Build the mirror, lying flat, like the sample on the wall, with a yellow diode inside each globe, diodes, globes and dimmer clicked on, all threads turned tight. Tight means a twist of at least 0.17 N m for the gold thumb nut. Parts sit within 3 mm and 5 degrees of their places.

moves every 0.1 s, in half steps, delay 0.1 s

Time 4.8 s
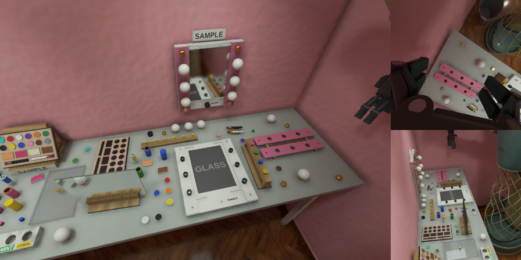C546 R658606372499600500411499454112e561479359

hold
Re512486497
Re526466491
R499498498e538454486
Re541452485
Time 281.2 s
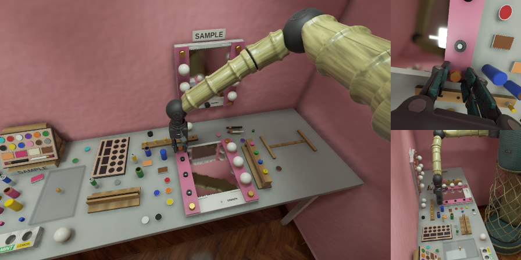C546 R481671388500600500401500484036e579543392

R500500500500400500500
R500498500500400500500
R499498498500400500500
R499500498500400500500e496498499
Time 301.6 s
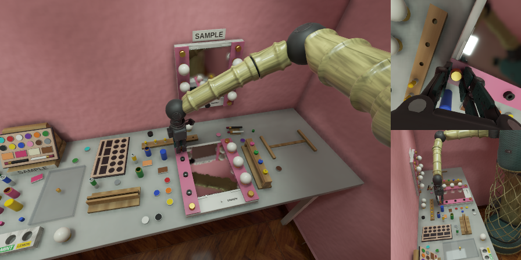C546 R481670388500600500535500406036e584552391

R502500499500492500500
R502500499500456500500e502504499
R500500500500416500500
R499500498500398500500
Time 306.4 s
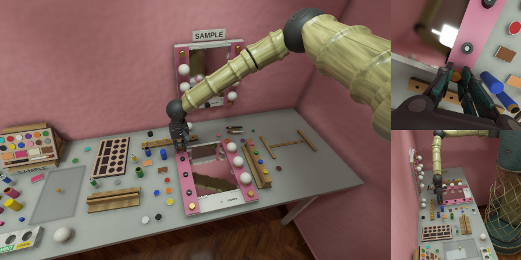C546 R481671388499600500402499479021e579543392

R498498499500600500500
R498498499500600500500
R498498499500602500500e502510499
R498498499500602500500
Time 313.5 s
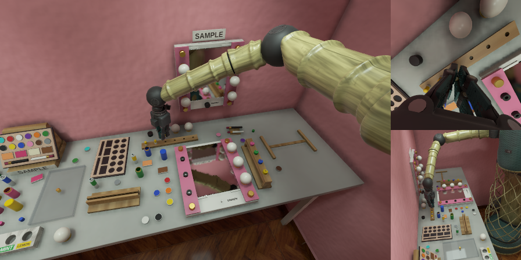C546 R460664404500600500577500437006e566552390

R543444445499482498500e555470506
R557468428500474500500e563478503
R567490418500472500500e565488501
R567500413499472498500e558496499
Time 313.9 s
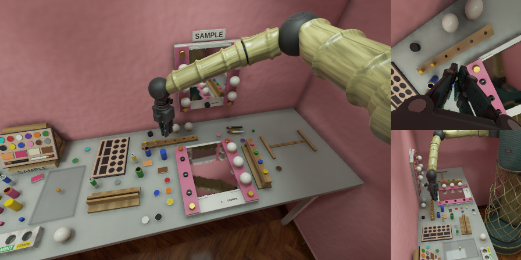C546 R468651394500600500584500446006e578545392

R563508419498472499500
R549522437498478499500
R533532456498484499500
R520538474
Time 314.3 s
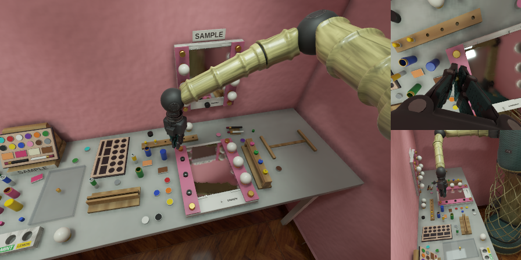C546 R481653378500600500593500463006e589545391

R512540484
R504534493
R501528496
R501520496
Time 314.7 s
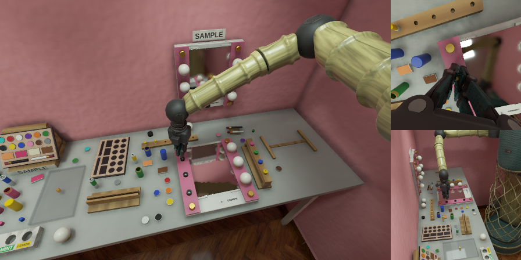C546 R484661374500600500594500466006e589547391

R501512498
R500506500
hold
hold
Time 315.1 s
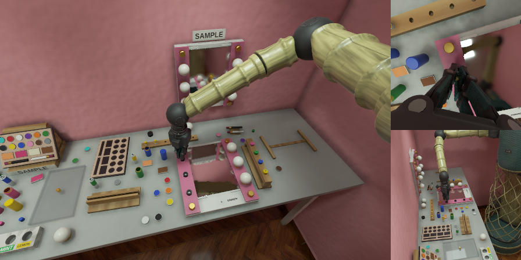C546 R484664374500600499594499466006e588548391

R499500498
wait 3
R499502498
R499506498502496499500
R500510500500480500500
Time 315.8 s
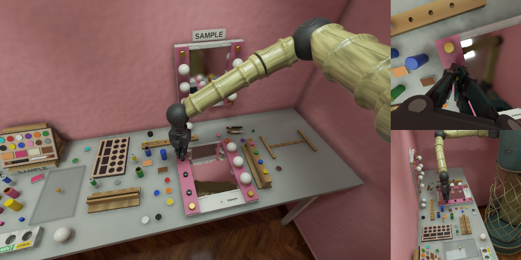C546 R484665373500600500594500466006e588549391

R500512500500460500500
R499512498500446500500e494506500
R499516498500440500500
R500520500500444500500
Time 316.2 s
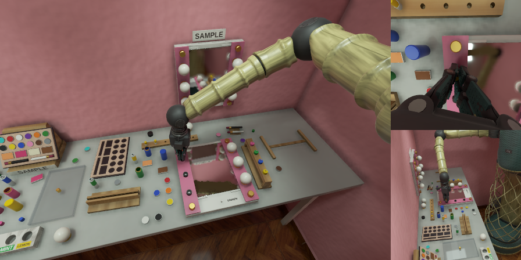C546 R484666373500600500600500497006e587549391

R500526500500452500500
R498528501500470500500
R501528502
R500524500
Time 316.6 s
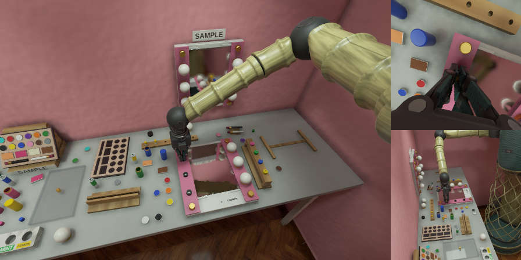C546 R484668373501600500597499525006e585548391

hold
hold
R498510501
R498498501
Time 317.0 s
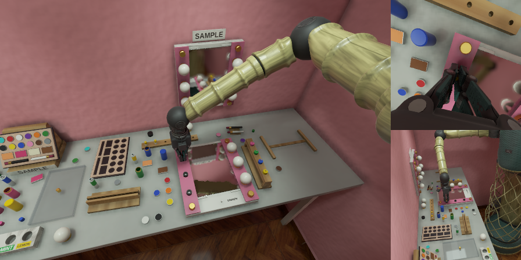C546 R484668373500600500597500525006e585548391

R498496501
hold
hold
R498496501501500502516
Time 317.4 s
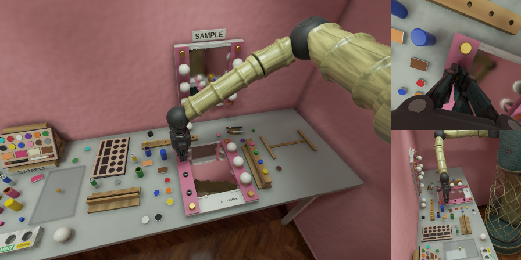C546 R484668373501600500597499526006e585548391

hold
hold
hold
hold
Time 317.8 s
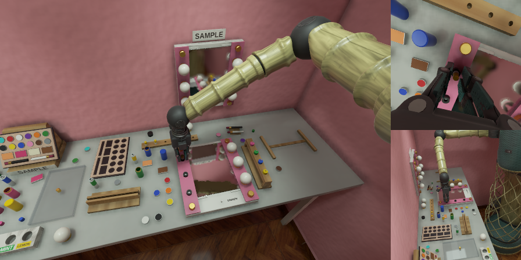C546 R484667374500600500597500526022e586548391

hold
R496472501
R489446507500500500503
R467440524e494482502
R445454540e469492502
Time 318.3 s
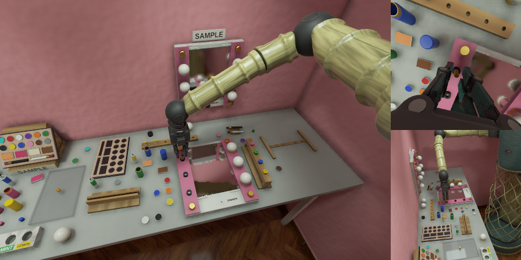C546 R482660375500600500597500526025e587545391

R428476555
R419492561
R417498562
R419498561502500499500
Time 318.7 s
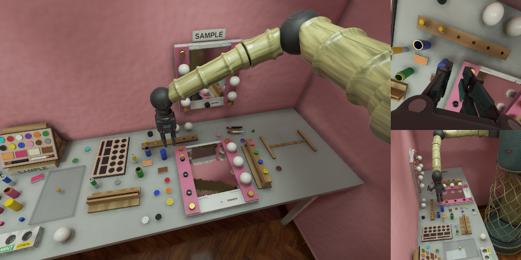C546 R467656387500600499597500526025e577544392

R419500561
R424504556e429518490
R443518542
R464530528
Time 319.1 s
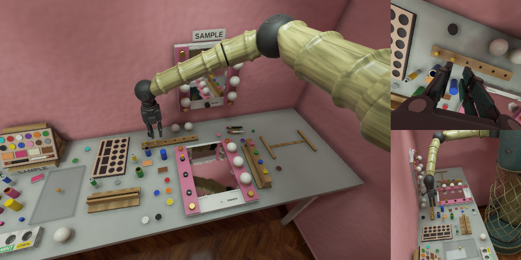C546 R450656400501600499597499526025e560546390

R483532515
R495528504
R499522498
R498512501
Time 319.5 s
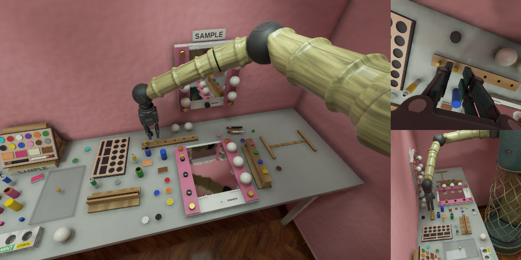C546 R447663403501600500597499526025e553551389

R500506500
R500504500
hold
hold
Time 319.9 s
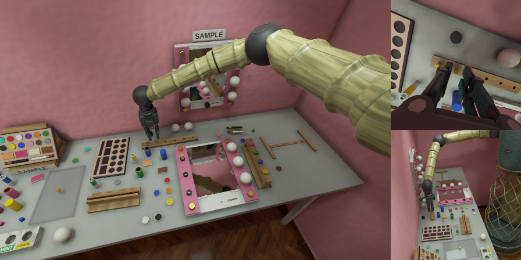C546 R447664403500600500597500526025e552552388

hold
R503516495
R504534493
R505540495
R501532498
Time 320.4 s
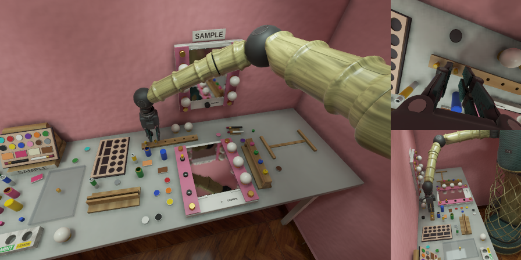C546 R447668402501600500597499526025e552553388

R501526498
R501522498
R499512498
R498504499
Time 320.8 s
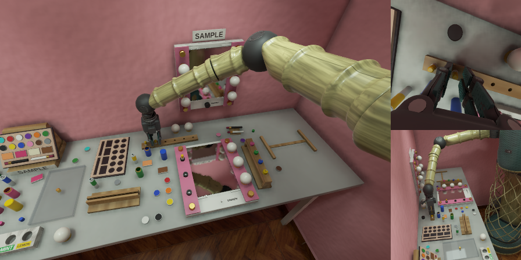C546 R448674402501600500597499526025e551556387

hold
R499498498500500500481
hold
hold
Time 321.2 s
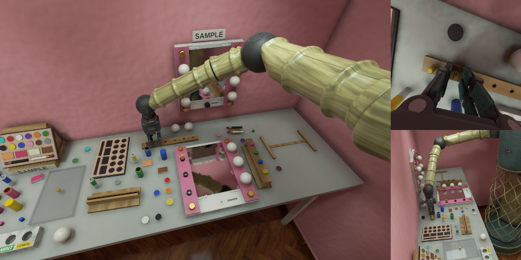C546 R447675402501600500597499526025e550557387

hold
hold
hold
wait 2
R500472500
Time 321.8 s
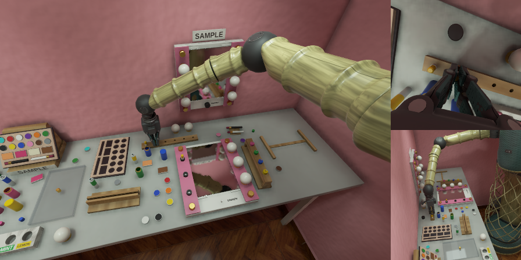C546 R447675402501600500597500526006e550557387

R499440498
R503416495e530462511
R509410487500498500500
R526422468500484500500
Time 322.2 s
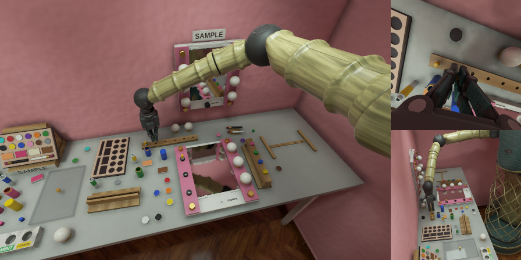C546 R448664402500600500597500526006e554551389

R545442446500470500500
R561470427499462498500
R567490418498458499500
R570500415498456499500e559494505
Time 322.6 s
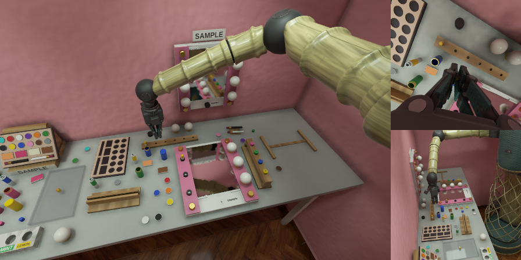C546 R456651391500600501590500543006e566543391

R572502414499456498500e559500503
R572500414500456500500
R572500414498456501500
R570504415498456499500
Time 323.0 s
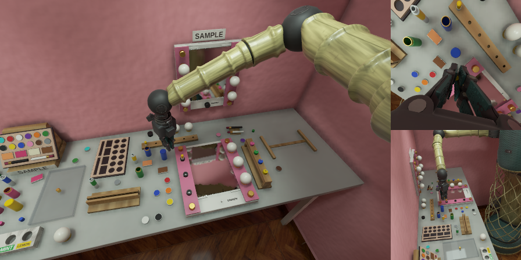C546 R471651373500600501572499570006e579542392

R565508420499458498500
R551520436499466498500e522510498
R535532455498474499500e514520498
R522540473498486499500e502518499
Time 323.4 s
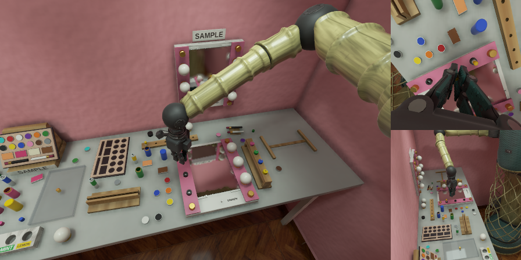C546 R485653357499600501548499588006e587542391

R511538487e494514500
R506536492
R501528496
R499520498
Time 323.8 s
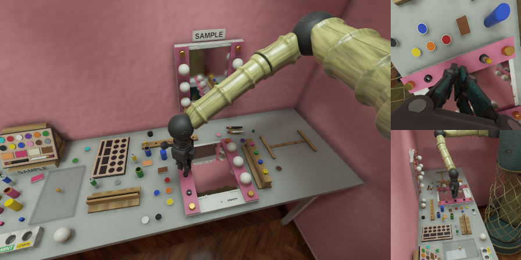C546 R488661353500600500542500591006e586545391

R499512498
R501506498
R500502500
R500500500
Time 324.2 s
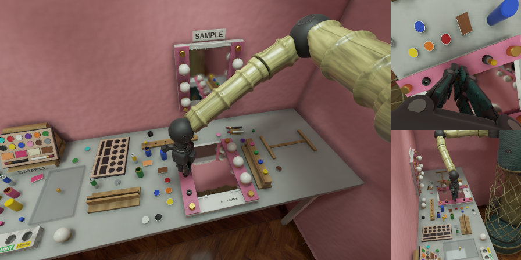C546 R488665353500600500543500590006e585547391

hold
hold
R503502497
R505502495
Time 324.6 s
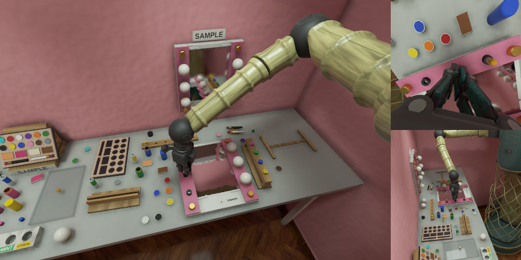C546 R488665353500600500543500590006e585547391

R503504497
R499504498500496500500
R499508498500480500500
R499510498500462500500
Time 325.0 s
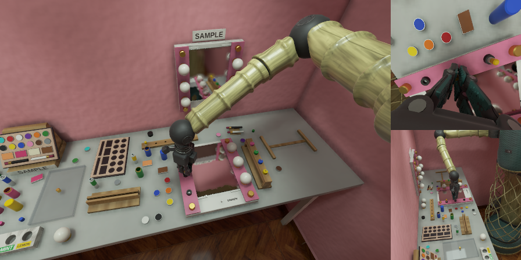C546 R489666353500600500540500592006e585547391

R500512500500448500500
R500516500500440500500e492502500
R502520499500442500500
R502524499500452500500
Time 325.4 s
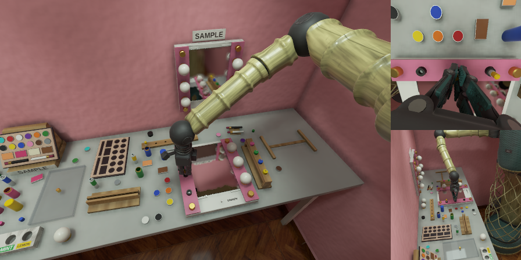C546 R489667352500600500502500600006e583546391

R500528500500470500500
R500532500
hold
hold
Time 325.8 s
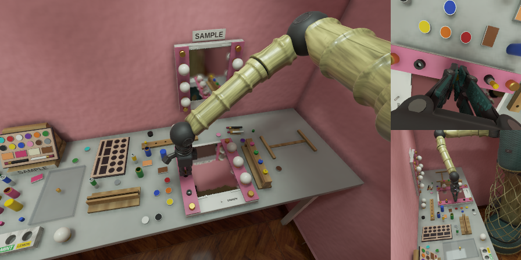C546 R489668352499600501484499599006e582545391

R502512499
R502500499
R502496499
hold
